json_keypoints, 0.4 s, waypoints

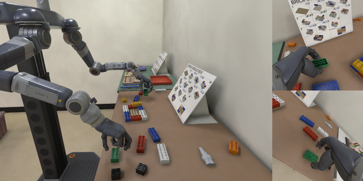R 450 -437 51, 0 0 -100, 100 10 0, 58, tips 15 10 124, 24 84 126, 7 83 125, -10 40 66, -21 39 59. L 593 178 70, -1 -45 -89, -100 0 1, 28, tips 15 -24 124, 23 -67 125, 7 -67 125, -10 -42 59, -22 -41 54. Base. Camera 553 -962 465, -3 95 -32, 100 2 -3
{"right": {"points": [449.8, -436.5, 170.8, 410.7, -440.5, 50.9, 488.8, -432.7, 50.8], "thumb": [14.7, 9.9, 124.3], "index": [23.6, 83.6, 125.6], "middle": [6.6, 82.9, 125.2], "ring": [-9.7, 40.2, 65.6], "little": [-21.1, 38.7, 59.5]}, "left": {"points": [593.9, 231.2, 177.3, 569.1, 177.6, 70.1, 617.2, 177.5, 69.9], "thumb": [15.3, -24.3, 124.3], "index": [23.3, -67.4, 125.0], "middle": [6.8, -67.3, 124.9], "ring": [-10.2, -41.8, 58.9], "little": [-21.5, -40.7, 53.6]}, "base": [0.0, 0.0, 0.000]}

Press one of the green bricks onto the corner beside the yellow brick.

{"right": {"points": [449.8, -436.5, 170.7, 410.6, -440.5, 50.7, 488.9, -432.6, 50.6], "thumb": [14.8, 9.9, 124.3], "index": [23.6, 83.8, 125.6], "middle": [6.6, 83.1, 125.2], "ring": [-9.8, 40.3, 65.1], "little": [-20.8, 38.8, 59.5]}, "left": {"points": [602.2, 189.9, 188.2, 585.7, 172.6, 69.4, 618.9, 172.6, 69.4], "thumb": [15.4, -30.9, 123.3], "index": [22.8, -65.3, 124.8], "middle": [6.7, -64.2, 123.9], "ring": [-10.3, -41.7, 58.4], "little": [-21.4, -40.7, 52.7]}}
